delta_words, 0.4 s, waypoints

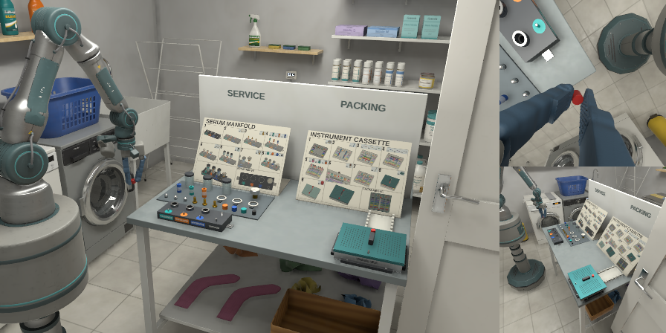R -440 648 1471, 1 100 1, -94 1 -33, 15. Base. Camera 786, 1 37 93, 100 -2 0

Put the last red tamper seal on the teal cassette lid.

R right 1 tipaway 0 close 3 B561413459
